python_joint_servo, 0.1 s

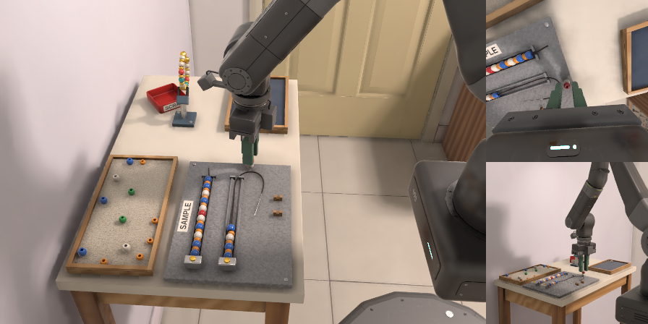R joints 10 44 100 0 36 4, 482 -138 35, 0 0 -100, -24 -97 0, 20. Torso joints 484. Base. Camera 443 575 637, 6 -75 -66, -100 -7 0
arm.servo_j([0.169, 0.768, 1.737, -0.002, 0.633, 0.072])
arm.gripper.move(0.020)
torso.move(0.484)
base.move(0.000, 0.000, 0.000)

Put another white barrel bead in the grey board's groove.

arm.servo_j([0.150, 0.755, 1.673, -0.001, 0.712, 0.086])
